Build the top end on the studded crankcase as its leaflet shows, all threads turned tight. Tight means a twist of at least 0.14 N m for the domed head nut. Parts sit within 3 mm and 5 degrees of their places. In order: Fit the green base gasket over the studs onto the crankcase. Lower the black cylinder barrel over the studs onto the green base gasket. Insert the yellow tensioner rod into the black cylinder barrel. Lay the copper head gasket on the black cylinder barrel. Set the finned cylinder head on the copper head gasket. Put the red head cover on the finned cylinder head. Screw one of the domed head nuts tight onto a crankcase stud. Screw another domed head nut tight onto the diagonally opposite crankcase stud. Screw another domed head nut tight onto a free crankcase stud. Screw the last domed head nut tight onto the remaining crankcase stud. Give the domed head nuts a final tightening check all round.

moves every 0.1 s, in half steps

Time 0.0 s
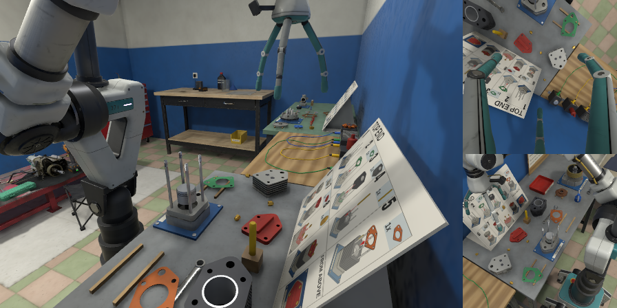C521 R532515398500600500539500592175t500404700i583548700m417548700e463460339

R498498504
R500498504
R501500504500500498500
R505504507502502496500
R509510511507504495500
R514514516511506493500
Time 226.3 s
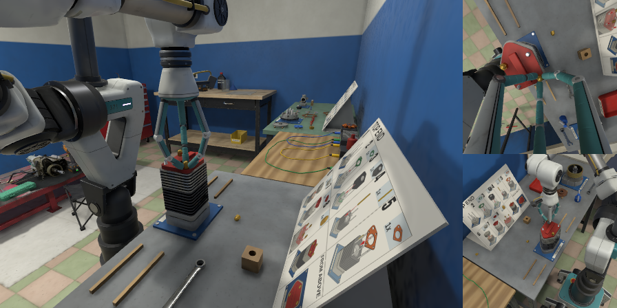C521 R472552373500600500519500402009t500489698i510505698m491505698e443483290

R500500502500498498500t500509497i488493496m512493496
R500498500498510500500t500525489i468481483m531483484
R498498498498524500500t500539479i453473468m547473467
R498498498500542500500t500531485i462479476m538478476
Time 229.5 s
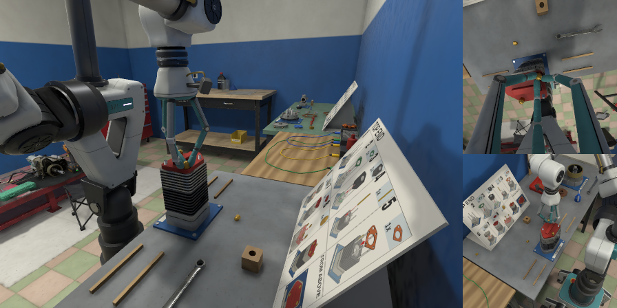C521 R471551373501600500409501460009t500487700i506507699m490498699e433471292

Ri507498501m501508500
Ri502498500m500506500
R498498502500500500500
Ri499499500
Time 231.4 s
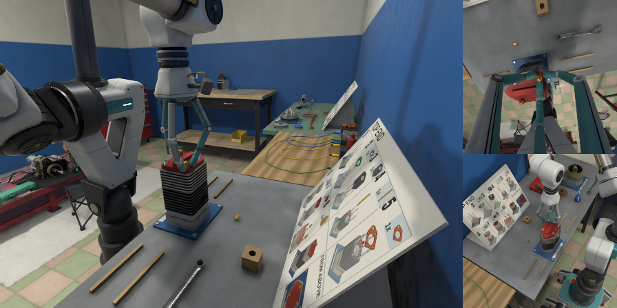C521 R472552372501600501409501460015t500484699i514508700m491504699e434471292

hold
R498494504
R500488504498500502500
R501482504498486504500
R501476506498462504500
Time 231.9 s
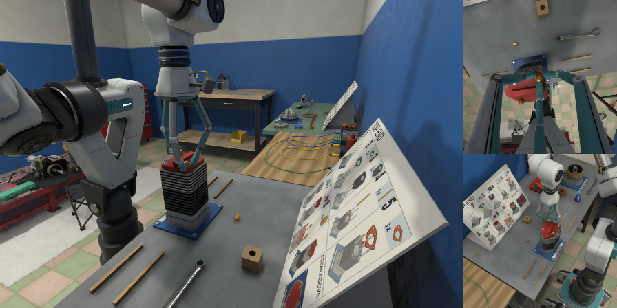C521 R472551372500600499409500458016t500484700i514508700m490505699e435470293

R501474506500432502500
R499480506502404502500e516532486
R500494502502386502500e520540486
R500500502500380502500
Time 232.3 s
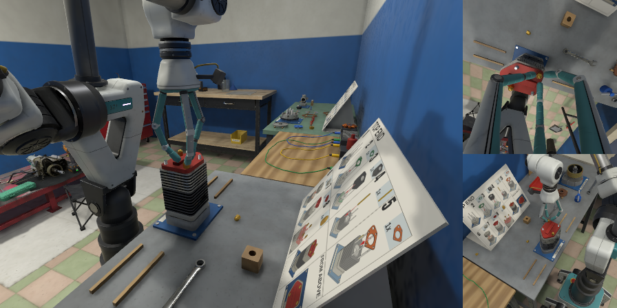C521 R472548372499600500452499412020t500484700i514508700m486508700e438475292

R500500504500386500500
R500498504500398500500e520538488
R500498502500424500500
R498498502500458500500
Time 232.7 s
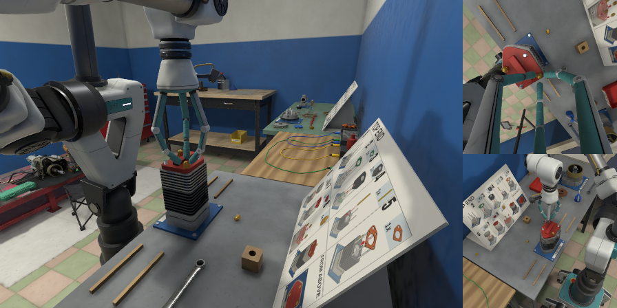C521 R472548373500600500509500400020t500484700i514508700m486508700e442481290

R498498504500484500500
R500498504
hold
hold
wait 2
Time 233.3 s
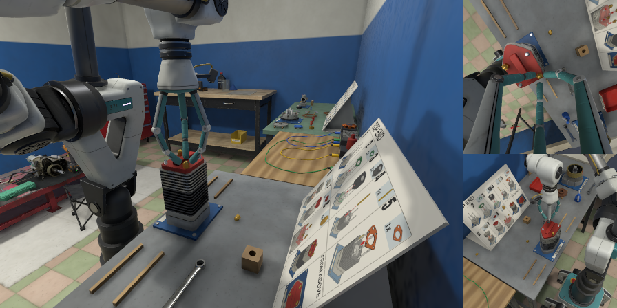C521 R472548373500600500512500401020t500484700i514508700m486508700e443482290

R498506502t500502500i499499500m501499500
R498512504
R498516504500502500500
R500516504
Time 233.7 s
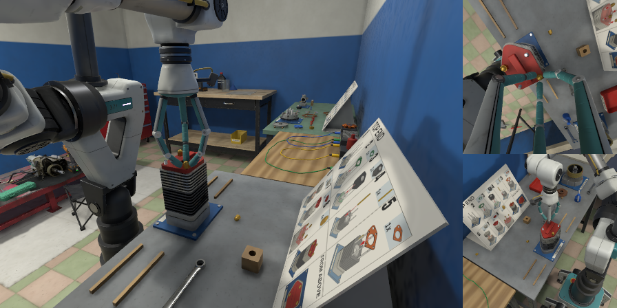C521 R472550373500600500512500401017t500485700i513507700m487507700e443483290

hold
R498504502
hold
hold
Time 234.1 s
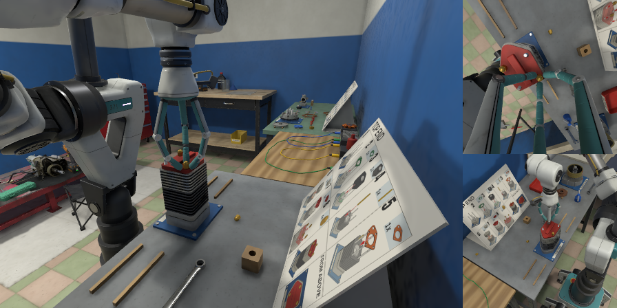C521 R472552373500600500511500401017t500485700i513507700m487507700e443483290

Rt500501499i498499499m502499499
Rt500513495i483491493m516491493
Rt500502500i497499500m502499500
R500498504t500508498i489494496m509495497
Rt500524490i470483484m528484485
Rt500532485i461477476m538478477
